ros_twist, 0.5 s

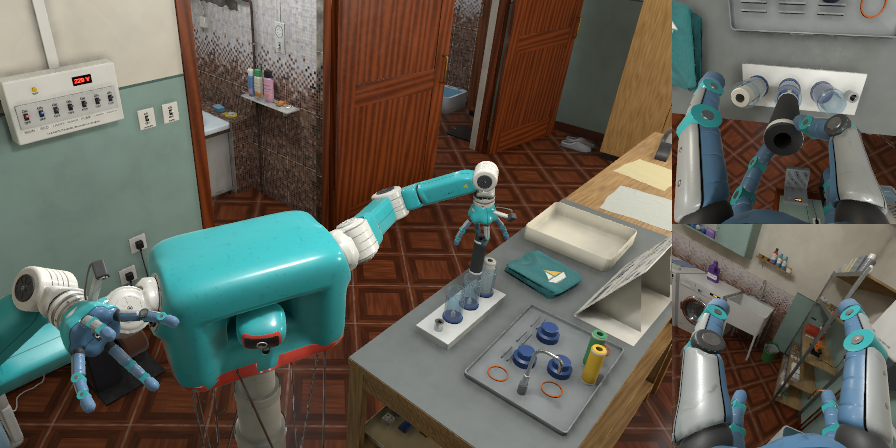R 413 -291 1447, 90 44 -7, 39 -86 -33, 126, tips 0 -73 123, 72 0 123, 0 72 123, -72 0 123. L -29 734 1103, 4 9 -99, 93 -37 0, 31, tips 0 22 123, 76 0 122, 0 -23 123, -75 0 122. Base. Camera 1012 -295 1996, -76 39 -52, 45 89 2

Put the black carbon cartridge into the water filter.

right_twist: {linear: {x: 0.000, y: 0.000, z: 0.000}, angular: {x: 0.00, y: 0.00, z: 0.00}}
right_gripper: {position: 0.126}
right_thumb: {thumb_x: 0.000, thumb_y: 0.000, thumb_z: 0.000}
right_index: {index_x: 0.000, index_y: 0.000, index_z: 0.000}
right_middle: {middle_x: 0.000, middle_y: 0.000, middle_z: 0.000}
right_ring: {ring_x: 0.000, ring_y: 0.000, ring_z: 0.000}
left_twist: {linear: {x: 0.002, y: -0.001, z: -0.053}, angular: {x: 0.00, y: 0.00, z: 0.00}}
left_gripper: {position: 0.016}
left_thumb: {thumb_x: 0.000, thumb_y: 0.000, thumb_z: 0.000}
left_index: {index_x: 0.000, index_y: 0.000, index_z: 0.000}
left_middle: {middle_x: 0.000, middle_y: 0.000, middle_z: 0.000}
left_ring: {ring_x: 0.000, ring_y: 0.000, ring_z: 0.000}
cmd_vel: {linear: {x: 0.000, y: 0.000}, angular: {z: 0.000}}
